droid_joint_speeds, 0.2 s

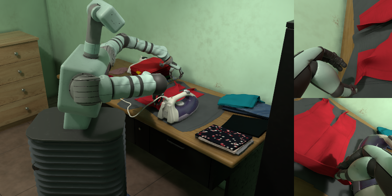R joints 103 -7 -91 77 -147 69 -103, 352 285 53, -16 14 -98, 86 50 -7, 0, tips 12 36 105, 19 44 106, 4 40 105. L joints 28 94 -41 69 120 -35 -20, 489 662 69, 0 19 -98, -100 4 1, 43, tips 13 -12 105, 17 -67 106, 4 -68 105. Torso joints 182. Camera 331 -1213 788, -2 91 -42, 100 2 -1

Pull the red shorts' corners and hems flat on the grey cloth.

[0.00, 0.00, 0.00, 0.00, 0.00, 0.00, 0.00, 1.00, 0.000, 0.000, 0.000, 0.000, 0.000, 0.000, 0.000, 0.000, 0.000, -0.23, -0.18, 0.42, -0.23, 0.62, -0.31, -1.07, 0.46, 0.000, 0.000, 0.000, 0.000, 0.000, 0.000, 0.000, 0.000, 0.000, 0.000]
